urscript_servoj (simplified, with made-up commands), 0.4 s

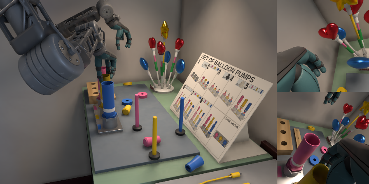R joints 24 33 -72 121 15 -62 31, 330 28 961, 0 2 -100, 67 75 2, 42, tips 15 17 124, 24 75 126, 6 72 126, -10 43 56. L joints -3 13 2 118 -8 -86 36, 477 351 1014, 0 -1 -100, -81 -58 1, 56, tips 15 -11 125, 23 -82 126, 6 -83 125, -10 -40 66. Torso joints 532. Base. Camera 209 -912 1285, 25 89 -38, 96 -27 -1
right: servoj([0.4254, 0.5772, -1.2578, 2.1080, 0.2652, -1.0760, 0.5472])
right: rq_move(144)
right: set_thumb([0.015, 0.017, 0.124])
right: set_index([0.024, 0.075, 0.126])
right: set_middle([0.006, 0.072, 0.126])
right: set_ring([-0.010, 0.043, 0.056])
left: servoj([-0.0564, 0.2349, 0.0362, 2.0677, -0.1359, -1.4939, 0.6347])
left: rq_move(105)
left: set_thumb([0.015, -0.011, 0.125])
left: set_index([0.023, -0.082, 0.126])
left: set_middle([0.006, -0.083, 0.125])
left: set_ring([-0.010, -0.040, 0.066])
set_torso([0.532])
set_base([0.000, 0.000, 0.0000])

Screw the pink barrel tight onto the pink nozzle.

right: servoj([0.4237, 0.5770, -1.2577, 2.1078, 0.2619, -1.0746, 0.5492])
right: rq_move(102)
right: set_thumb([0.015, 0.011, 0.125])
right: set_index([0.024, 0.083, 0.126])
right: set_middle([0.006, 0.083, 0.126])
right: set_ring([-0.010, 0.040, 0.064])
left: rq_move(104)
left: set_index([0.023, -0.082, 0.125])
left: set_ring([-0.010, -0.040, 0.065])
